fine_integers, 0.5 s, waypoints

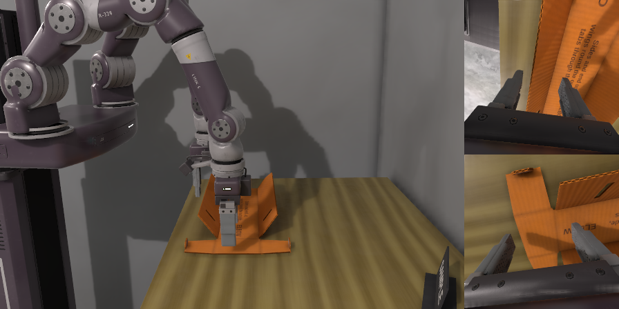R 463 -186 41, 0 4 -100, -12 99 4, 94. L 386 -7 59, 1 0 -100, 99 12 1, 60. Base. Camera 624 -1032 424, -17 95 -25, 99 17 -3
46257,-18578,4077,1884,-31345,-676,9400,38575,-676,5920,20803,23426,50,6002,0,0,0

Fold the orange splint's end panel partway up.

46175,-18514,2918,1885,-31336,-682,9400,39076,-603,1239,20847,23472,26,4402,6,0,1
